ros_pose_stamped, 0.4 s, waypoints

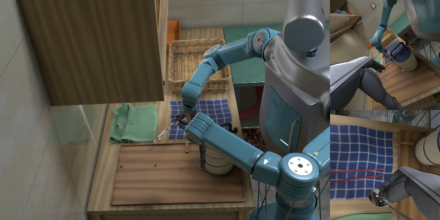R 387 -351 69, 35 -68 -64, -30 57 -77, 0, tips 16 40 124, 21 51 125, 5 52 125. L 460 36 274, 0 0 -100, 17 98 0, 96, tips 15 12 123, 21 -104 125, 4 -106 125. Base. Camera 805 916 1221, -21 -75 -63, -94 32 -7
right_pose: {position: {x: 0.3871, y: -0.3515, z: 0.0691}, orientation: {x: -0.217, y: 0.880, z: -0.410, w: 0.099}}
right_gripper: {position: 0.0000}
right_thumb: {thumb_x: 0.0161, thumb_y: 0.0401, thumb_z: 0.1241}
right_index: {index_x: 0.0214, index_y: 0.0514, index_z: 0.1252}
right_middle: {middle_x: 0.0049, middle_y: 0.0519, middle_z: 0.1253}
left_pose: {position: {x: 0.4599, y: 0.0364, z: 0.2736}, orientation: {x: -0.087, y: -0.996, z: -0.001, w: 0.000}}
left_gripper: {position: 0.0960}
left_thumb: {thumb_x: 0.0147, thumb_y: 0.0122, thumb_z: 0.1228}
left_index: {index_x: 0.0214, index_y: -0.1040, index_z: 0.1248}
left_middle: {middle_x: 0.0043, middle_y: -0.1062, middle_z: 0.1251}
base: {forward: 0.0000, left: 0.0000, turn_left: 0.000}

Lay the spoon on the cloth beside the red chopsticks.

right_pose: {position: {x: 0.3671, y: -0.3619, z: 0.0590}, orientation: {x: -0.123, y: 0.898, z: -0.418, w: 0.056}}
right_thumb: {thumb_x: 0.0189, thumb_y: 0.0543, thumb_z: 0.1190}
right_index: {index_x: 0.0206, index_y: 0.0421, index_z: 0.1211}
right_middle: {middle_x: 0.0046, middle_y: 0.0469, middle_z: 0.1226}
left_pose: {position: {x: 0.4599, y: 0.0368, z: 0.2735}, orientation: {x: -0.085, y: -0.996, z: -0.001, w: 0.000}}
left_thumb: {thumb_x: 0.0148, thumb_y: 0.0118, thumb_z: 0.1232}
left_index: {index_x: 0.0214, index_y: -0.1051, index_z: 0.1243}
left_middle: {middle_x: 0.0041, middle_y: -0.1057, middle_z: 0.1253}
